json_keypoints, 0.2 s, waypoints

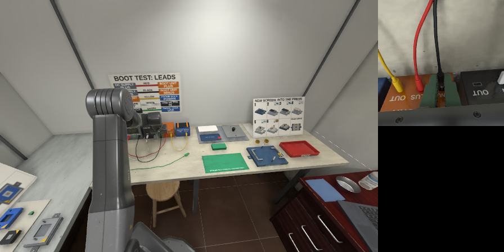R 432 -571 48, 23 -30 -93, 79 62 0, 10. Base. Camera -123 -76 666, 42 -68 -60, -85 -53 0
{"arm": {"points": [404.7, -534.9, 158.8, 420.4, -579.7, 47.6, 443.6, -561.5, 47.5]}, "base": [0.0, 0.0, 0.000]}

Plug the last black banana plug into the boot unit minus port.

{"arm": {"points": [409.4, -542.9, 158.6, 430.4, -585.3, 47.8, 446.1, -573.0, 47.9]}}
